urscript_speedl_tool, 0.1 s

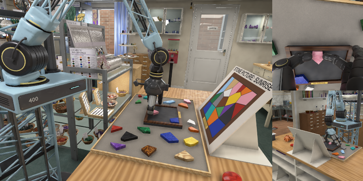R 91 349 771, -4 100 6, 22 -5 97, 29, tips 0 -28 158, 30 113 166, 0 25 160, -30 116 165. Camera 383, 1 30 95, 100 -4 0

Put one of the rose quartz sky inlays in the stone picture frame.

speedl(in_tool([0.000, 0.000, 0.000, 0.00, 0.00, 0.00]), a=5)
rq_move(231)
set_thumb([0.000, 0.000, 0.000])
set_index([0.000, 0.000, 0.000])
set_middle([0.000, 0.000, 0.000])
set_ring([0.000, 0.000, 0.000])
